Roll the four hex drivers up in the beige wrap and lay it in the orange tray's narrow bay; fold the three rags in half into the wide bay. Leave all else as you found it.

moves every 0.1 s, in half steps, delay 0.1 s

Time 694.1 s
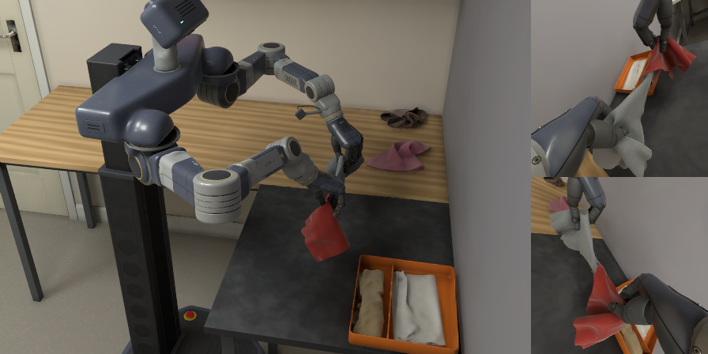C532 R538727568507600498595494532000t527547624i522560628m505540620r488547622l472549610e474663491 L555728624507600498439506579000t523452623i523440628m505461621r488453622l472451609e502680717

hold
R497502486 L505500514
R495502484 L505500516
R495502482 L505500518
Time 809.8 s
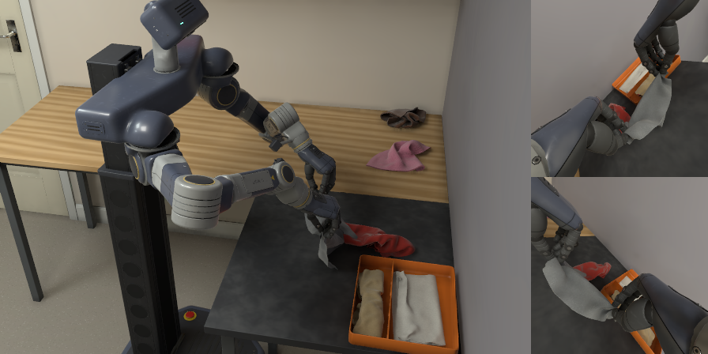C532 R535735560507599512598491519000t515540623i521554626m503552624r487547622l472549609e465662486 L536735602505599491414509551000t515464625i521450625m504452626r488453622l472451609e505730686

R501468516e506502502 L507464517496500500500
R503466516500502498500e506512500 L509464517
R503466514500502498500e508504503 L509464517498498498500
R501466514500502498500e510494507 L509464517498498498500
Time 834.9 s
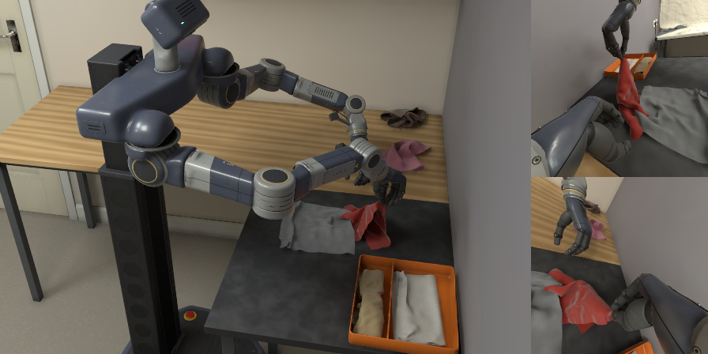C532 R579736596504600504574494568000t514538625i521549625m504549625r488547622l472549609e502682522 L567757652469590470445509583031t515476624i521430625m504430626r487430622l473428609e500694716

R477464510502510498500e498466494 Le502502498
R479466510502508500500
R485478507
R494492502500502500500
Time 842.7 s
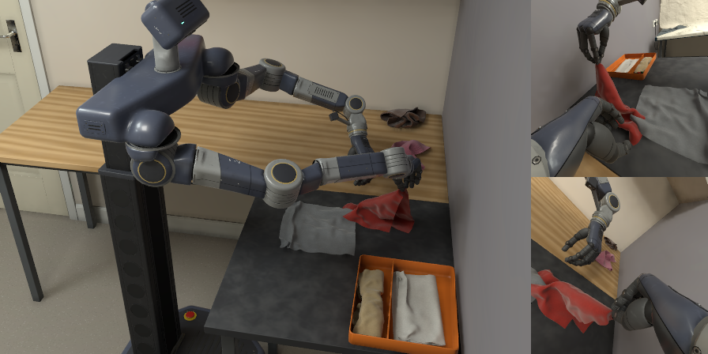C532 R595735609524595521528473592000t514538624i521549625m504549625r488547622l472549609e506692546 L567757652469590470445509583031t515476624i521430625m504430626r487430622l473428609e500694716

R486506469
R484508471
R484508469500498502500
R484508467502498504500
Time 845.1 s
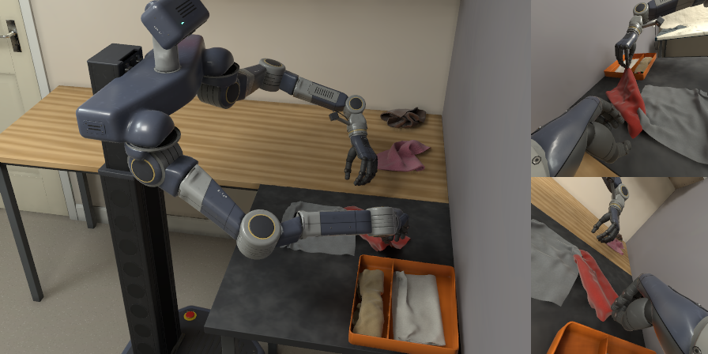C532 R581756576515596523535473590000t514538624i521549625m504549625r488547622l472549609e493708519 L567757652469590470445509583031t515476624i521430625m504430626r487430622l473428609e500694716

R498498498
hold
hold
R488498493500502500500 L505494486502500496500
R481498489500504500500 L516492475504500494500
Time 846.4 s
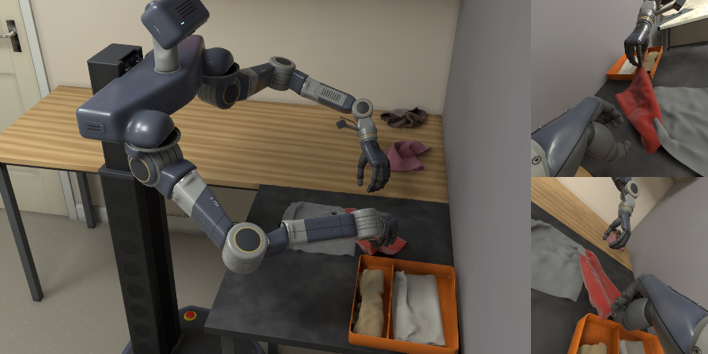C532 R572757572515597520541475588000t514538624i521549625m504549625r488547622l472549609e485710508 L576755640479595479447508585031t515476624i521430625m504430626r487430622l473428609e509690711

R479502492500504500500 L517498465507500492500
R479502492498506502500 L517500463507500492500
R476502494498506502500 L517502463507502490500
R478500496498504500500 L515504461507502490500
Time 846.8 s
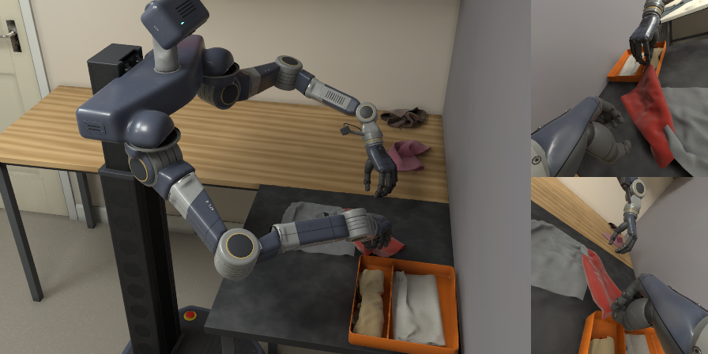C532 R568757570515597518545477586000t514538624i521549625m504549625r488547622l472549609e481711504 L580756632485597484448506585031t515476624i521430625m504430626r487430622l473428609e515689706

R478502496498504500500 L515506461507502492500
R476502496500506502500 L515508459507502492500e531492466
R476502496500506502500 L515508459507502490500e529492466
R478502496498506500500 L515508457507502490500e527492466
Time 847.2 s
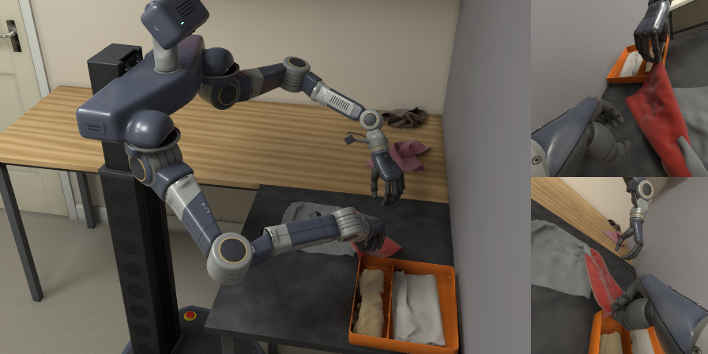C532 R563758569515597517549478585000t514538624i521549625m504549625r488547622l472549609e477711501 L584758624490599489450505587031t515476624i521430625m504430626r487430622l473428609e520687700

R478502496498506500500 L513510457507502492500e527498462
R478502498498504502500 L513510459505502492500e527500460
L506506474502502494500e516500475
R494500500
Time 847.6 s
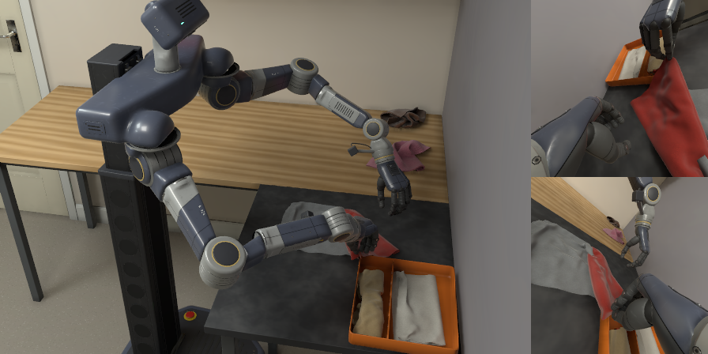C532 R559759569515598515552479583000t514538624i521549625m504549625r488547622l472549609e473711498 L588760615496600494452504588031t515476624i521430625m504430626r487430622l473428609e526686692

L498498502
hold
hold
hold
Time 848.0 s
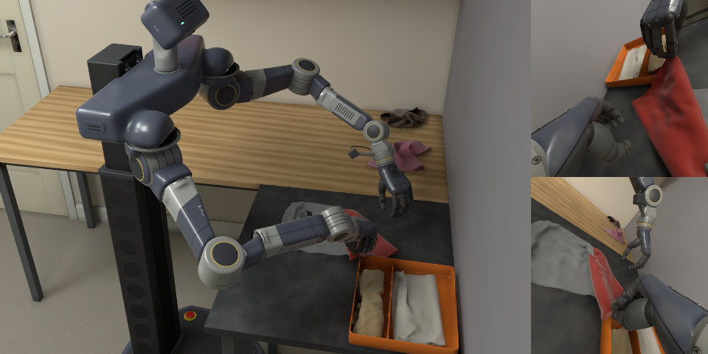C532 R558759568515598515552480583000t514538624i521549625m504549625r488547622l472549609e473711498 L589760614497600494453504588031t515476624i521430625m504430626r487430622l473428609e526686692

hold
R498500500
R500500500
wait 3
R498500500500502498500 L495500484500514498500
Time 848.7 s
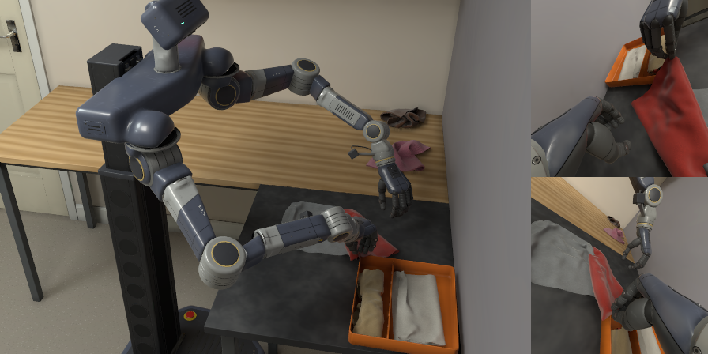C532 R559759569515598515552480583000t514538624i521549625m504549625r488547622l472549609e473711498 L589760614497600494453504588031t515476624i521430625m504430626r487430622l473428609e526686692

L491502465500528498500
R496500500500500500500 L489506459502532498500
L491506463502532498500
L492506467500530498500
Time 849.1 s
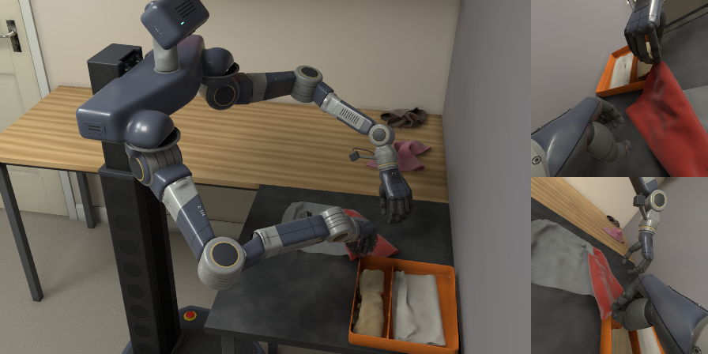C532 R559759568516598515553479582000t514538624i521549625m504549625r488547622l472549609e473711498 L587762607497600496471504596031t515476624i521430625m504430626r487430622l473428609e529690687

L490508469500530498500
L490510469500530496500e515512455
L492510471500528496500
R498498500 L494510473500526498500
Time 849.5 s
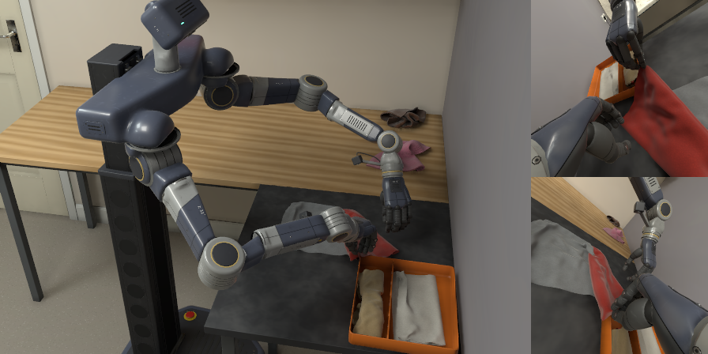C532 R559759569516598515553479583000t514538624i521549625m504549625r488547622l472549609e473711498 L586764600498600496494504600031t515476624i521430625m504430626r487430622l473428609e532694678

L492512475500526498500
L492516477502524498500
L494518479502524498500
L493518481502524498500
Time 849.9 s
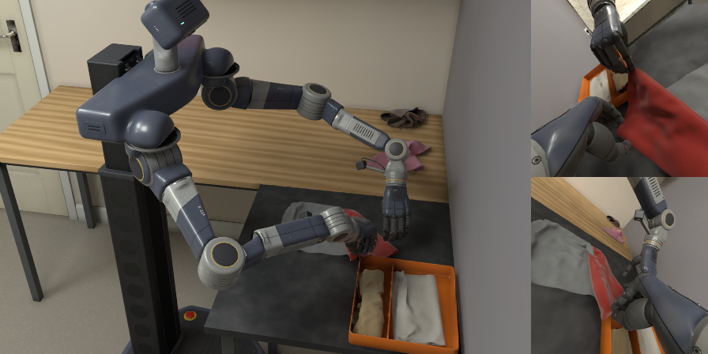C532 R559759569516598515553479583000t514538624i521549625m504549625r488547622l472549609e473711498 L585767595499600497513503599031t515476624i521430625m504430626r487430622l473428609e534697669

L493518483500520498500
L495510492500512498500
L496502498
hold
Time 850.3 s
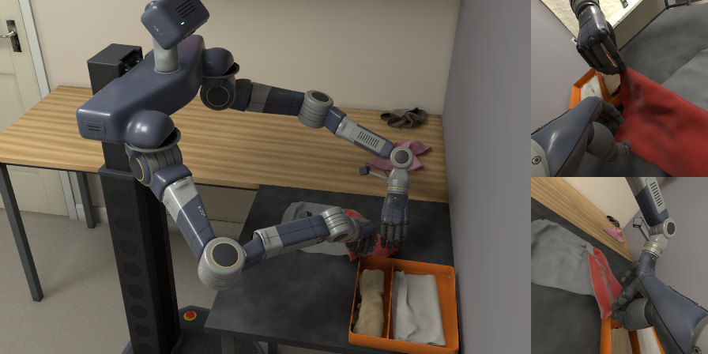C532 R559759568516598515553479583000t514538624i521549625m504549625r488547622l472549609e473711498 L584770592500600498525502597031t515476624i521430625m504430626r487430622l473428609e534699661

hold
hold
hold
L498498502
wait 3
L496504502
L496510500502500500500
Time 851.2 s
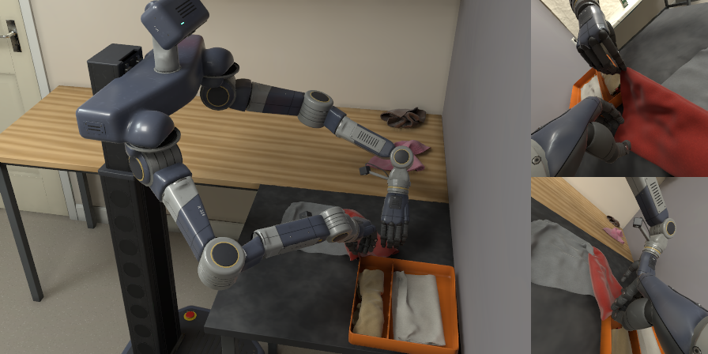C532 R559759568516598515553479583000t514538624i521549625m504549625r488547622l472549609e473711498 L584770592500600498525502597031t515476624i521430625m504430626r487430622l473428609e535699661

L498512500
L498510500
L496510500
L496512500502500498500
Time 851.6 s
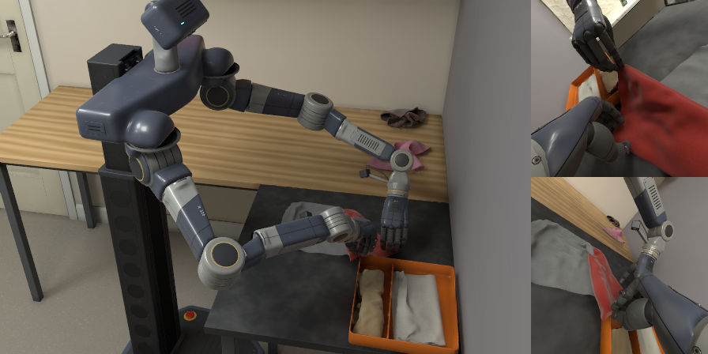C532 R559759568516598515553479583000t514538624i521549625m504549625r488547622l472549609e473711498 L584773592499600499525501597031t515476624i521430625m504430626r487430622l473428609e534700659

L498512500
L498510500
L496506500
hold
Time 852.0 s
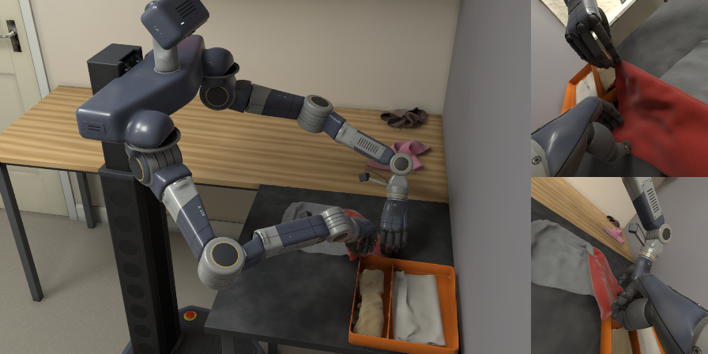C532 R559759568516598515553479583000t514538624i521549625m504549625r488547622l472549609e473711498 L584776592500600500525500597031t515476624i521430625m504430625r487430622l473428609e534701658

hold
Lt500495500i500505500m500504500r500505500l500504500
Lt500494500m500505500r500506500l500505500
Li500506500m500505500r500506500l500505500
Lt500495500i500506500m500505500r500506500l500505500
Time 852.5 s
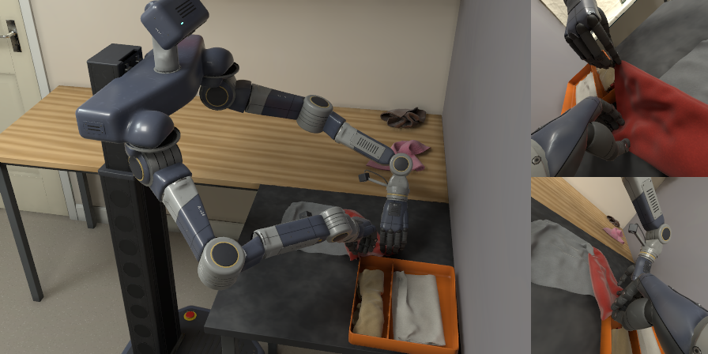C532 R559759568516598515552479583000t514538624i521549625m504549625r488547622l472549609e473711498 L584776592500600500525500597023t515472625i521434626m504434625r487435622l473432609e534702658

Lt500496500i500506500m500505500r500506500l500505500
Lt500496500i500506500m500505500r500506500l500505500
L498500502t500495500i500506500m500505500r500506499l500504500
Lt500495500i500507500m500505500r500506499l500505500
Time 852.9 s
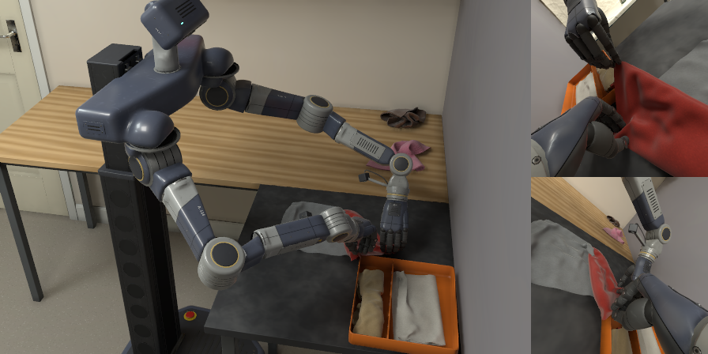C532 R559759568516598515553479583000t514539624i521548625m504549625r488547622l472549609e473711498 L584776592500600500525500597012t515468625i521441626m504441625r487442622l473438609e534702658

Lt500495500i500507500m500505500r500506500l500505500
Lt500494500i500507499m500505500r500505500l500505500
Lt500494500i500508498m500505500r501505500l500505500
Rm501497499 Lt500494499m500506499r501505500l500505500
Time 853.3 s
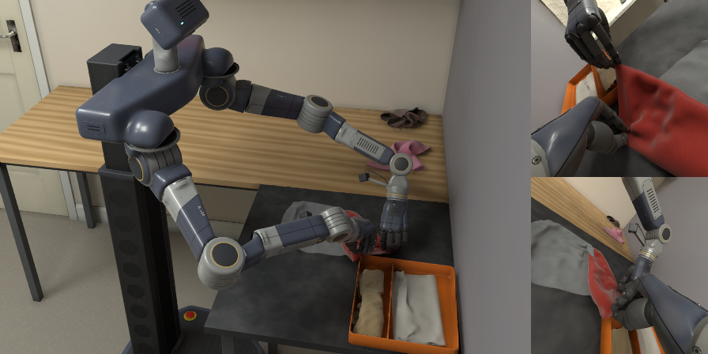C532 R559759568516598515552479583000t514540624i521547625m504549625r488547622l472549609e473711498 L584776592500600500525500597001t515463625i521448626m504447626r487449622l472444609e534702658

Lt500493499m500506499l500505500
Lt500493498i500504499m500502499l500504500
Lt501488496i499507497m501502498
Lt501484495i499509497m501503498
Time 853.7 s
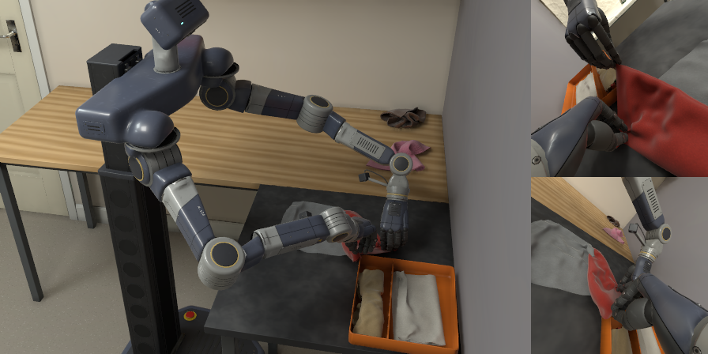C532 R559759568516598515552479583000t514540624i521548625m504550626r488547622l472549609e473711498 L584776592500600500525500597000t515462626i521448626m503449626r488453622l472450609e534701658

hold
hold
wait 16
R500494504 L496488506
R499488508 L495474510498498500500e502484522
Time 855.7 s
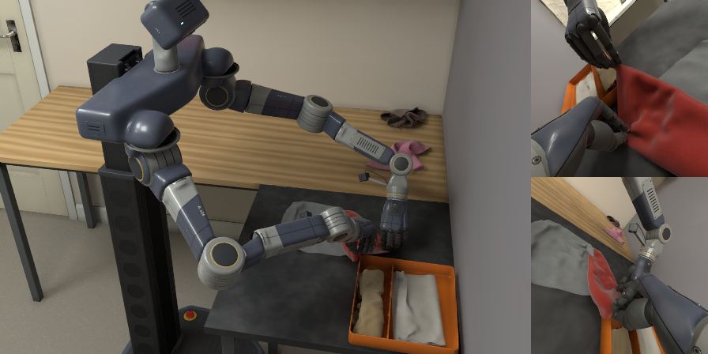C532 R559759568516598515552479583000t514540624i521548625m504550626r488547622l472549609e473711498 L584776592500600500525500597000t515462626i521448626m504448626r488453622l472451609e534701658

R499486510 L497466514496498498500e504480528
R499486510500498500500 L497466514496498498500
R499486510 L495466514
R499486508e510488501 L495466514498498500500
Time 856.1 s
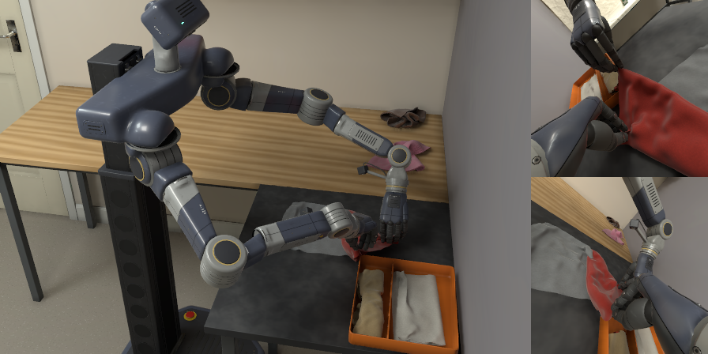C532 R559757570516598515552479583000t514540624i521548625m504550626r488547622l472549609e474710498 L584770594501600498524502597000t515462626i521448626m504448626r488453622l472451609e534698664

R501484508500498498500 L495466514496498498500
R501484510 L495466514
R499484512 L495468516498500500500
R499482510498498498500 L495468516496498500500
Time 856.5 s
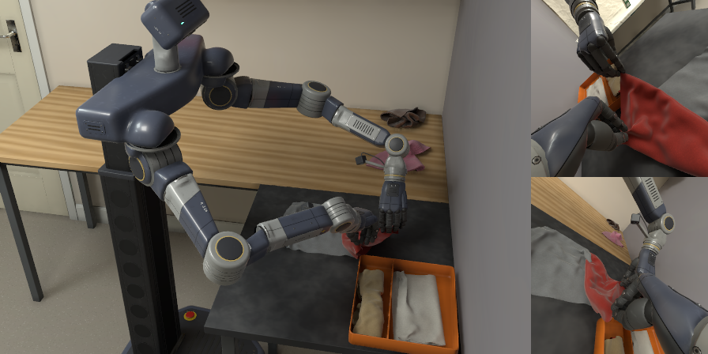C532 R560754572516598515551479583000t514540624i521548625m504550626r488547622l472549609e476708498 L584763597503600496523503597000t515462626i521448626m504448626r488453622l472451609e534695671

R499482510 L493468515496498498500e496484526
R499482512 L493468517
R499480512500498500500 L493470517498498498500
R499480512 L495470518
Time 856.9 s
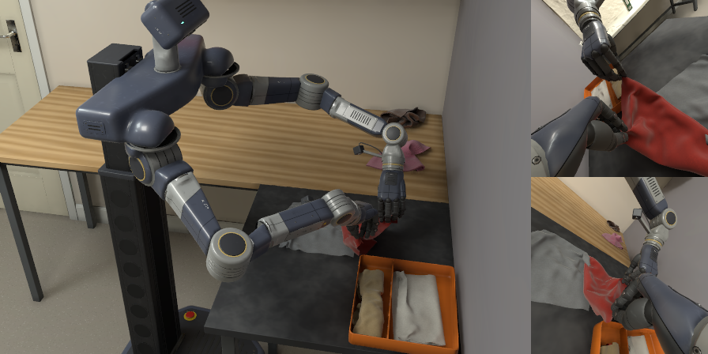C532 R560751574517598514550479584000t514540624i521548625m504550626r488547622l472549609e478705499 L583757600504600494522505597000t515462626i521448626m504448626r488453622l472451609e532691677

R501480512498498498500 L494470520498500498500
R499478512498498498500 L492470519498500498500
R499476512498498498500 L492470521498498498500
R499476512498496498500e514482503 L490470521498498498500e490484525
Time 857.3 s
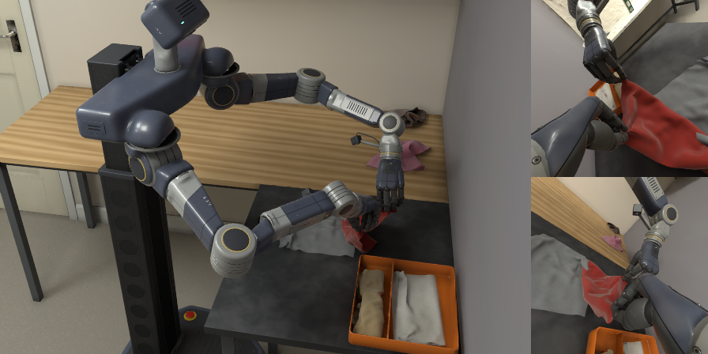C532 R560746577517598514548480585000t514540624i521548625m504550626r488547622l472549609e480703499 L582749605505600492521506597000t515462626i521448626m504448626r488453622l472451609e530689683

R499476514 L490470521498498498500e490484523
R499476514498498500500 L492470523498500498500e490486521
R499474514498498498500 L490470523496500498500e490488521
R499474514498496498500 L488472523
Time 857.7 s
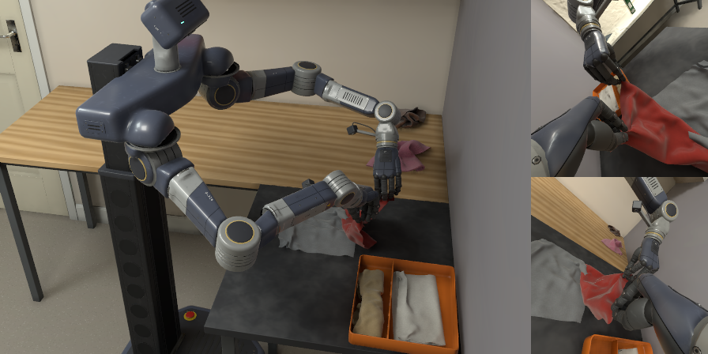C532 R561741580518598513546480586000t514540624i521547625m504550626r488547622l472549609e483699500 L581743610508599491520507598000t515462626i521448626m504448626r488453622l472451609e528686689

R497474514498496498500 L490470523498498498500
R497474514498496498500 L488472523498498498500
R499474516 L488472523498498498500
R499474516498498498500 L488472523498498498500
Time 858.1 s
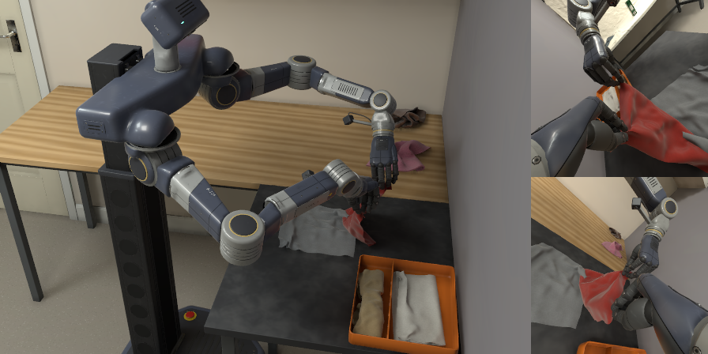C532 R561735583519598512544481588000t514540624i521547625m504550626r488547622l472549609e485696501 L579737615509599489519509598000t515462626i521448626m504448626r488453622l472451609e524683696

R497474514496496498500 L486472523498498498500
R497474514496496498500 L484472523498500498500
R497474516496496498500 L484472523496500496500e482484523
R497474516498494498500 L484472521496498496500e480488523
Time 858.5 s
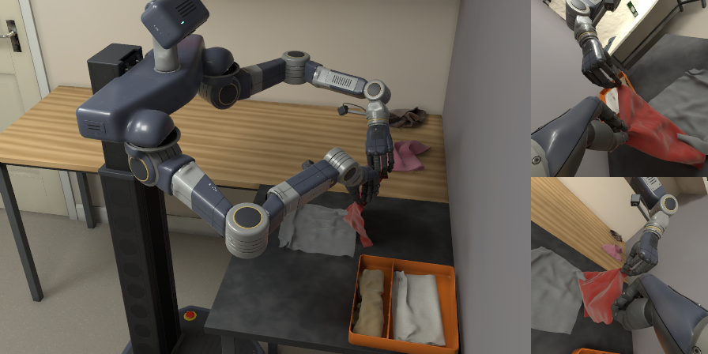C532 R561730587520598510541483589000t514540624i521547625m504550626r488547622l472549609e488692503 L576731620511599488518510598000t515462626i521448626m504448626r488453622l472451609e520681701

R497472516498494498500 L480472523498496496500e478490524
R497474516496494496500e513482511 L478474522498496498500e478492528
R497476516496494496500e513480511 L476474522496498498500e474494524
R497472516496494496500 L476472524496498496500
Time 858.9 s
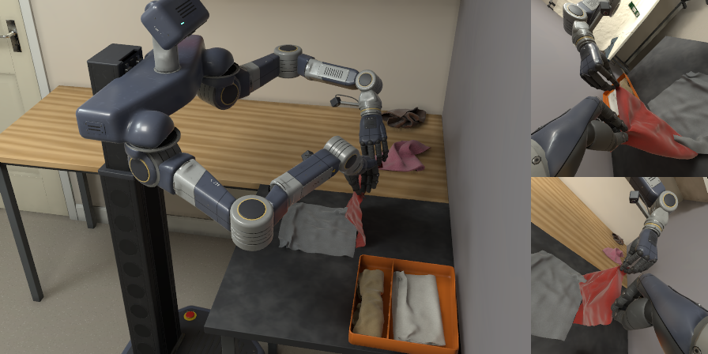C532 R561724590521597508537484592000t514540624i521547625m504550626r488547622l472549609e490688505 L573725625514598486516512598000t515462626i521448626m504448626r488453622l472451609e514679707

R495474518496494496500 L474476524496498496500
R495474516496494496500 L476476520498498496500
R495484508 L483486513498498498500
L494494504
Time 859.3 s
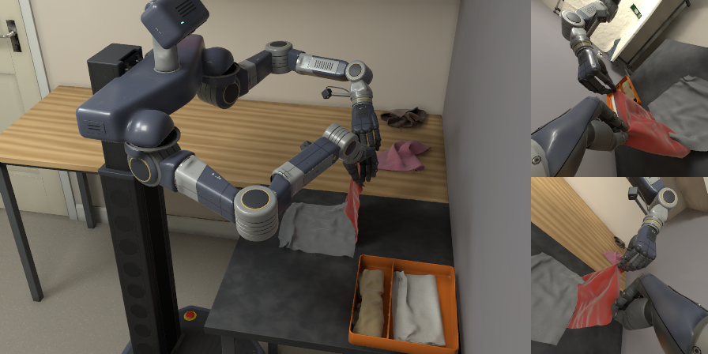C532 R561719594524597507533485593000t514540624i521547625m504550626r488547622l472549609e493684507 L569720630518597483516514598000t515462626i521448626m504448626r488453622l472451609e507677713

hold
hold
hold
hold
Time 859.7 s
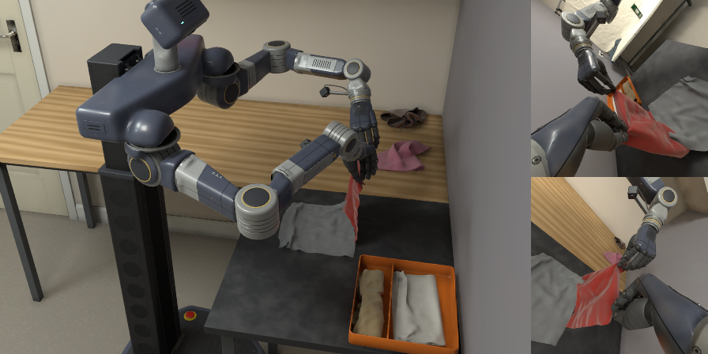C532 R561718594524597506532486594000t514540624i521547625m504550626r488547622l472549609e493684507 L568719631518597483515514598000t515462626i522448626m504448626r488453622l472451609e507678714

hold
hold
hold
hold
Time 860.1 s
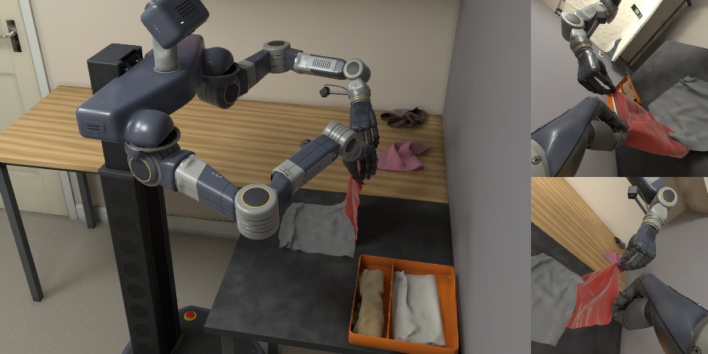C532 R560718595524597506532486594000t514540624i521547625m504550626r488547622l472549609e493684507 L568719631518597483515514598000t515462626i522448626m504448626r488453622l472451609e507678714

hold
L496498498
R496498498
hold
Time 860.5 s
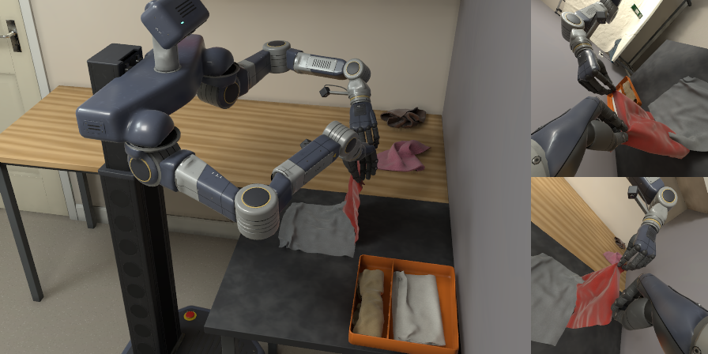C532 R560718594524597506532486594000t514540624i521547625m504550626r488547622l472549609e493684507 L568719631518597483515514598000t515462626i522448626m504448626r488453622l472451609e507678714

hold
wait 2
R490506501498498498500 L488506501500500496500
R484512503498496494500 L478512502500498494500
R480514502498498494500 L474514504498498494500
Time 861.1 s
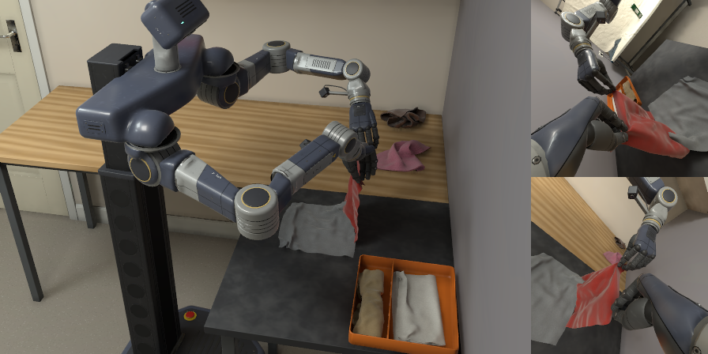C532 R560719595525597506531486594000t514540624i521547625m504550626r488547622l472549609e493684507 L567720631519597483515514598000t515462626i522448626m504448626r488453622l472451609e506678714

R478514502498498494500 L474514504498500494500e479504514
R478514502498498494500e493502491 L476514504500500494500e479502514
R476512504498498496500 L476512504500500494500e479506512
R476510504498500494500 L474512504498500494500
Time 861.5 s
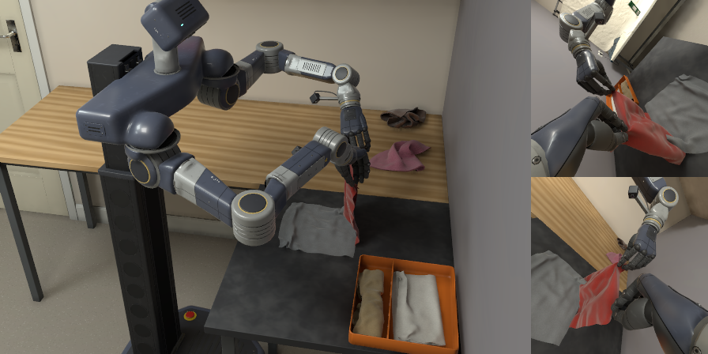C532 R556722595529596505529486595000t514540624i521547625m504550626r488547622l472549609e491686505 L562723632524596483515514598000t515462626i522448626m504448626r488453622l472451609e500680718

R472512504498500496500 L471512506498498496500
R472506504498500496500 L472510504500498496500
R469508506498500496500e492498493 L472510504500500496500
R469508506498500496500e491494489 L472510504498500496500
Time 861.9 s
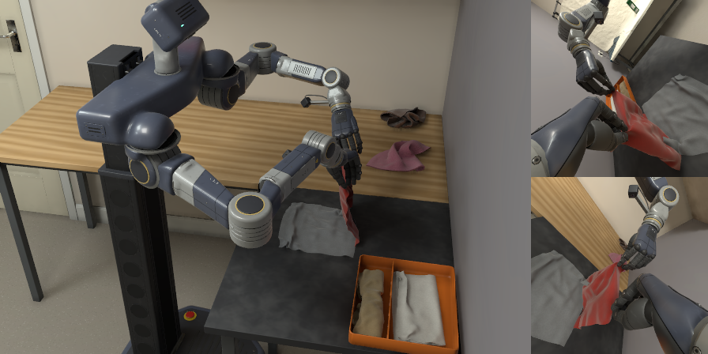C532 R551724597532595504528486595000t514540624i521547625m504550626r488547622l472549609e489686503 L557726633528595482514514598000t515462626i522448626m504448626r488453622l472451609e494682721

R467508506500500496500e491496489 L470510504498500494500
R468508504498500496500 L470510504
R468506504498498496500 L472508504500498496500
R467506506500498496500 L470510504500498496500
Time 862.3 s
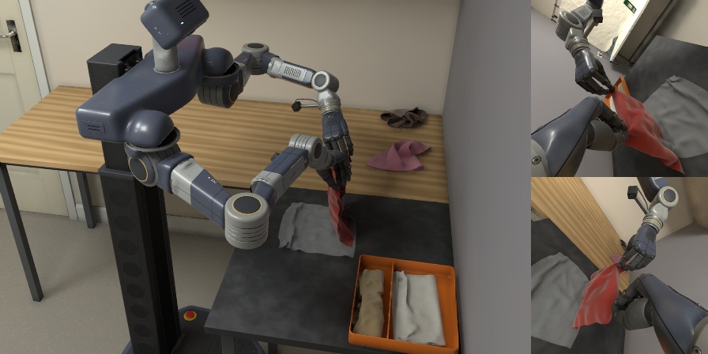C532 R544726598535594503528486595000t514540624i521547625m504550626r488547622l472549609e487685501 L551729634531593482515514598000t515462626i522448626m504448626r488453622l472451609e488683723

R467508506500500496500 L470512504500500496500
R468510504498500496500 L470512504498500496500
R468512504498500496500 L470512504498500496500
R467512506498500496500 L470514504500500496500
